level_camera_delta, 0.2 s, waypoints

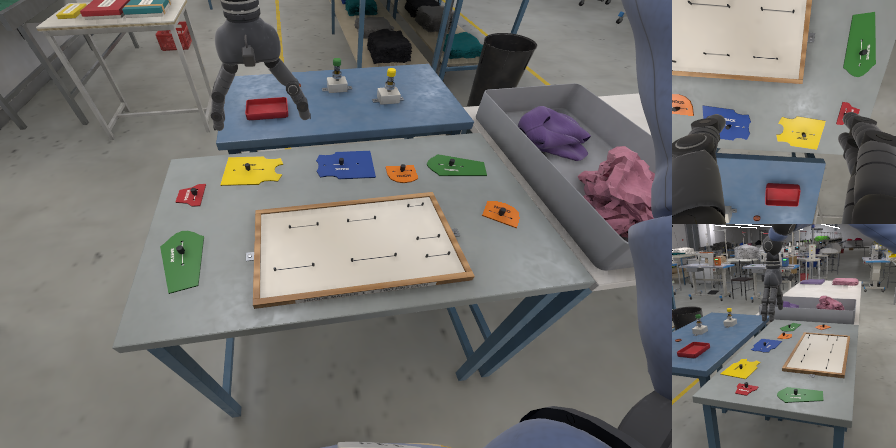R -156 351 609, 0 100 0, -99 0 -15, 152, tips 0 -90 177, 15 88 178, -15 88 178. Base. Camera 606, 0 76 66, 100 0 0

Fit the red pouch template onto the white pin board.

R483513501500501500483t500510500i500490500m500490500 B500500500
